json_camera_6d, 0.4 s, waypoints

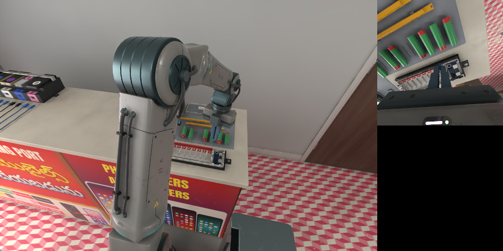R 103 41 714, -8 81 58, 85 36 -38, 4. Base. Head -77 42. Camera 584, 0 -74 -68
{"arm": {"position": [0.103, 0.041, 0.714], "rotation": [0.517, -0.463, 0.721, 0.852, 0.357, -0.382], "gripper": 0.004}, "base": [0.000, 0.000, 0.000], "head": [-1.351, 0.742]}

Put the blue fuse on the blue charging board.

{"arm": {"position": [0.120, 0.087, 0.679], "rotation": [0.246, -0.524, 0.815, 0.968, 0.172, -0.181], "gripper": 0.000}, "base": [0.000, 0.000, 0.000], "head": [-1.350, 0.742]}
